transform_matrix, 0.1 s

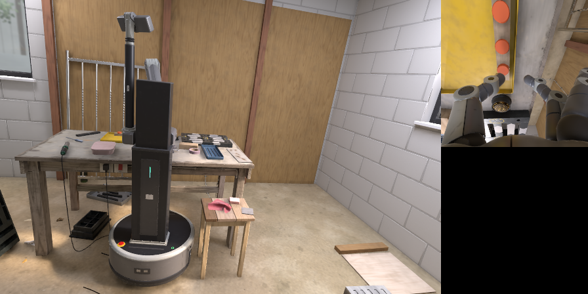R 622 153 90, 7 -8 -99, 99 15 6, 38, tips 0 -32 176, 30 124 157, 0 30 178, -30 125 157. Base. Camera -1557 -324 600, 96 -6 -28, -3 -99 11
matrix: -0.143 0.987 0.070 0.622 0.985 0.149 -0.082 0.153 -0.092 0.058 -0.994 0.090; gripper: 0.038; thumb: 0.000 -0.032 0.176; index: 0.030 0.124 0.157; middle: 0.000 0.030 0.178; ring: -0.030 0.125 0.157
base: 0.000 0.000 0.000

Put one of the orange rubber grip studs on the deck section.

matrix: -0.143 0.987 0.071 0.607 0.987 0.147 -0.059 0.204 -0.069 0.061 -0.996 0.089
